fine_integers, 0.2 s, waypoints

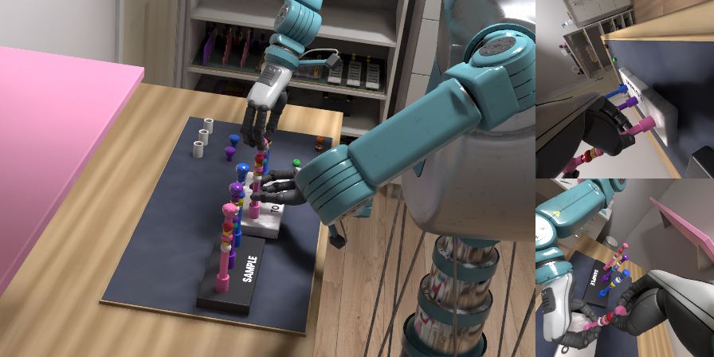R 418 34 198, 0 0 -100, 43 90 0, 16, tips 16 31 124, 21 62 125, 4 62 125. L 415 34 82, 93 0 -37, 0 100 0, 5, tips 13 -36 123, 20 -56 125, 3 -56 126. Base. Camera 305 1497 939, 6 -87 -49, -99 -12 10
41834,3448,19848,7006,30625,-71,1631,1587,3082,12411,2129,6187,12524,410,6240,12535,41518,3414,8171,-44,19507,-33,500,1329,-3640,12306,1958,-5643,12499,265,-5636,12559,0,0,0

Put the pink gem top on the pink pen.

41989,3430,19845,10244,29722,-65,160,1593,3532,12311,2030,5737,12374,419,5976,12446,41419,3563,7764,-6,19562,35,0,1774,-6736,10809,1910,-3476,11469,491,-4393,11880,-7,12,-1
